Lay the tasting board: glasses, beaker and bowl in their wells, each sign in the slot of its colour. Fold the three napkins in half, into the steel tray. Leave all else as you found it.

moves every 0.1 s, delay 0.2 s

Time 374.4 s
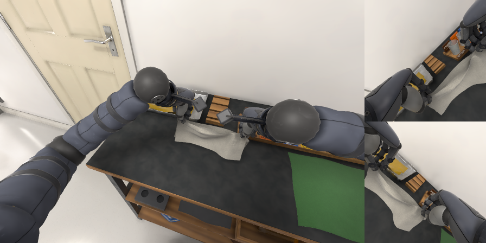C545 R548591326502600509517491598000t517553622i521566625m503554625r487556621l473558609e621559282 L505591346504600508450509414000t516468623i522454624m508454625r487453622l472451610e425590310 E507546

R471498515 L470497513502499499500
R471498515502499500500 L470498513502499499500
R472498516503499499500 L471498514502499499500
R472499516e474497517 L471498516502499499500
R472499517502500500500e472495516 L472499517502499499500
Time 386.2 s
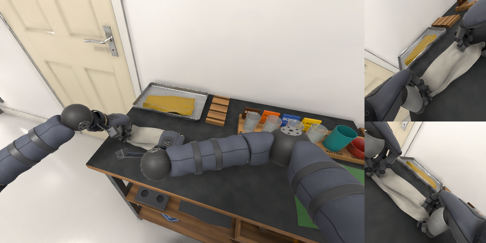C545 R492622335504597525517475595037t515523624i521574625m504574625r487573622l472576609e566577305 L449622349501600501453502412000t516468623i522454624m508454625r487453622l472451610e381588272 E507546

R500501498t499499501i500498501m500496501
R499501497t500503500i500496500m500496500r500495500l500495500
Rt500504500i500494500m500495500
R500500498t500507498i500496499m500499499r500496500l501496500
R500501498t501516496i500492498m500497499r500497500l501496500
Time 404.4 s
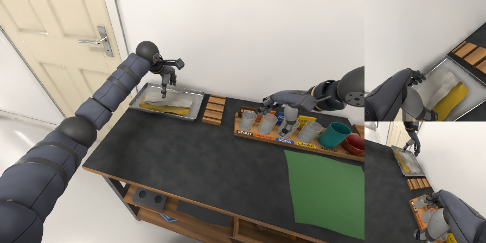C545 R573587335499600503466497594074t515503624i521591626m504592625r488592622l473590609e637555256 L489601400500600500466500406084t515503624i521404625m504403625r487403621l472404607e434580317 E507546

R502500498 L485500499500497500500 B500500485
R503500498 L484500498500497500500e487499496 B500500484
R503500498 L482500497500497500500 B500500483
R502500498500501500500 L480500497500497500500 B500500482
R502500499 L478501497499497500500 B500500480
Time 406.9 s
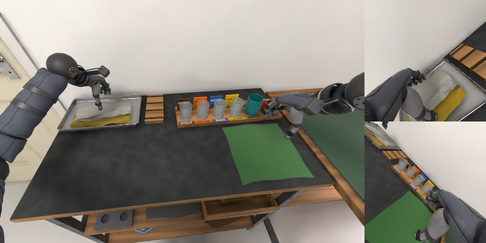C545 R576587333499600503468497595074t515503624i521591626m504592625r488592622l473590609e638555253 L422601382500600500503500400084t515503624i521404625m504403625r487403621l472404607e390583290 E507546

R498500501 L478500488500496500500 B500500483
R497500501 L479500488500496500500 B500500484
R497499501 L480500488500496500500 B500500485
R498499501 L482500489500497500500 B500500486
R499500501500499500500 L484500490500497500500 B500500487
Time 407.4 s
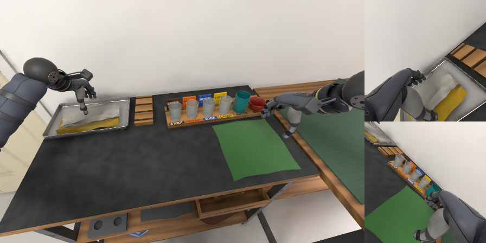C545 R575587334499600503468497595074t515503624i521591626m504592625r488592622l473590609e638555253 L410601375500600500510500401084t515503624i521404625m504403625r487403621l472404607e382580281 E507546

R498500502 L485500491499497500500 B500500489
R497500502 L486500491499497500500 B500500491
R497500502500499500500 L487500492500498500500 B500500492
R497500501 L490500493500498500500 B500500493
R497500501 L492499494 B500500495
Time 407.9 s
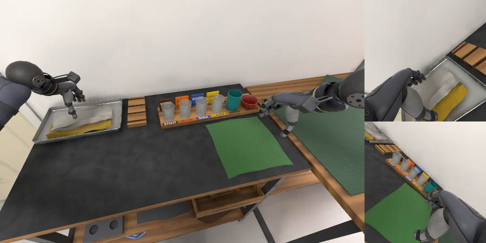C545 R573587335499600503467497594074t515503624i521591626m504592625r488592622l473590609e638555254 L401601370500600500516500401084t515503624i521404625m504403625r487403621l472404607e377577275 E507546

R497500502 L493500495500499500500
R497500502500499500500 L494500496500499500500 B500500499
R497500502 L495500497500499500500
R498500501 L497500498
R498500501 L498500498
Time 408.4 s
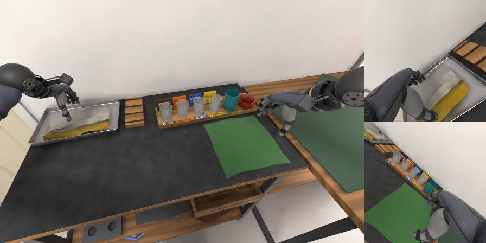C545 R572587336499600503465497594074t515503624i521591626m504592625r488592622l473590609e637556256 L397601367500600500518500402084t515503624i521404625m504403625r487403621l472404607e375574271 E507546

L499500499
L500500500
hold
hold
L502501503499500500500
L504503507
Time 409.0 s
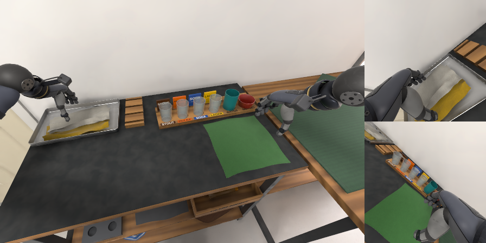C545 R571587336499600503465497594074t515503624i521591626m504592625r488592622l473590609e637556257 L397601367500600500518500402084t515503624i521404625m504403625r487403621l472404607e374573270 E507546

L507504512498499499500
L509506516496499499500
L511507519495499499500
L512508521495499499500
L513508522495499500500
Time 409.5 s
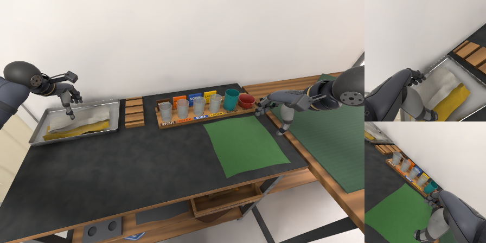C545 R571587336499600503465497594074t515503624i521591626m504592625r488592622l473590609e637556257 L399603372501600496519496402084t515503624i521404625m504403625r487403621l472404607e379578277 E507546

L513509522495499500500
L513510522496499499500
L512511521496499499500
L511515517497499500500
L509519513498500500500
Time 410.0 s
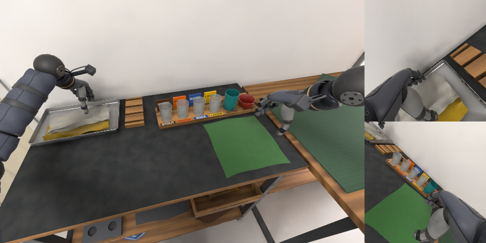C545 R571587336499600503465497594074t515503624i521591626m504592625r488592622l473590609e637556257 L406608383503599486521486403084t515503624i521404625m504403625r487403621l472404607e390581292 E507546

L505520508
L502518505
L501515502
L501511501
hold
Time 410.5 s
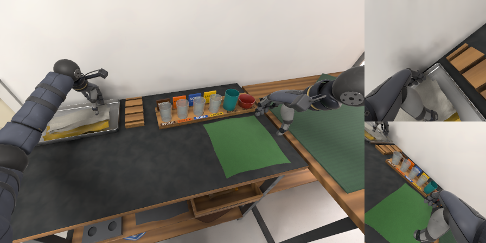C545 R571587336499600503465497594074t515503624i521591626m504592625r488592622l473590609e637556257 L410618389504598483521482404084t515503624i521404625m504403625r487403621l472404607e398584298 E507546

L500501500
hold
hold
hold
L500501500
Lm500498500
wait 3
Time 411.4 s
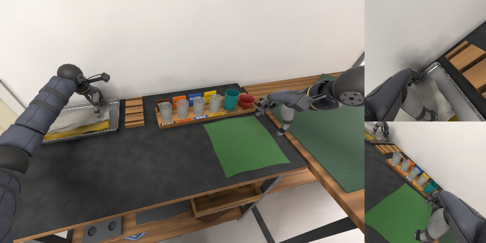C545 R571587336499600503465497594074t515503624i521591626m504592625r488592622l473590609e637556257 L410620390504599483521483404084t515503624i521404625m504404625r487403621l472404607e398585297 E507546

Lm500498500
L501501499
L502501498
L504500496
L505500495
L505500494m500501500
L505501494
L504501496
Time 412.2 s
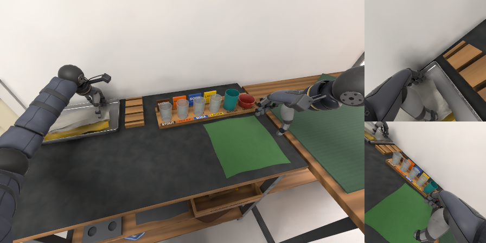C545 R571587336499600503465497594074t515503624i521591626m504592625r488592622l473590609e637556257 L412621388504598483521483404085t515503624i521404625m504403625r487403621l472404607e397585296 E507546

L503501497
hold
hold
hold
L500497500
